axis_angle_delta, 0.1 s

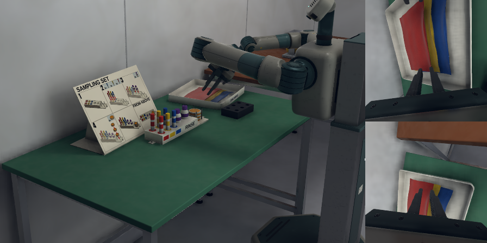R 723 -274 74, 54 9 -84, -82 -15 -55, 24. L 686 -73 71, 54 10 -84, -82 -15 -55, 23. Base. Camera -763 2037 899, 56 -74 -36, -79 -61 1

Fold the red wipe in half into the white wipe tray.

right position: -0.7 -0.1 2.6; rotation: -0.18 0.98 0.00 5.6; gripper: 2.7
left position: -0.7 -0.1 2.6; rotation: -0.18 0.98 0.00 5.6; gripper: 2.7
base: 0.0 0.0 0.0
